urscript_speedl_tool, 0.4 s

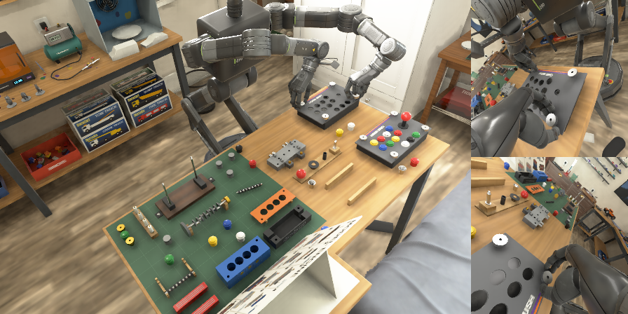R 189 871 1166, 1 100 0, -72 1 -69, 29, tips 15 25 124, 24 69 126, 6 68 125, -10 41 61, -22 40 55. L 418 872 1197, 0 100 0, 100 0 8, 29, tips 15 -25 124, 24 -69 125, 6 -69 125, -10 -41 61, -21 -39 56. Base. Camera 1735, -7 70 71, 99 10 0

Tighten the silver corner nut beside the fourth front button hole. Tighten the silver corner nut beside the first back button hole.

speedl(in_tool([-0.001, -0.001, 0.001, 0.01, -0.04, -1.06]), a=5) # right
rq_move(177) # right
set_thumb([0.000, 0.000, 0.000]) # right
set_index([0.000, 0.000, 0.000]) # right
set_middle([0.000, 0.000, 0.000]) # right
set_ring([0.000, 0.000, 0.003]) # right
set_little([0.000, 0.000, 0.008]) # right
speedl(in_tool([0.000, 0.001, 0.002, -0.01, 0.01, -1.05]), a=5) # left
rq_move(178) # left
set_thumb([0.000, 0.000, 0.000]) # left
set_index([0.000, 0.000, 0.000]) # left
set_middle([0.003, 0.000, 0.000]) # left
set_ring([0.000, -0.001, 0.004]) # left
set_little([-0.001, 0.001, 0.004]) # left
set_base([0.000, 0.000, 0.000])
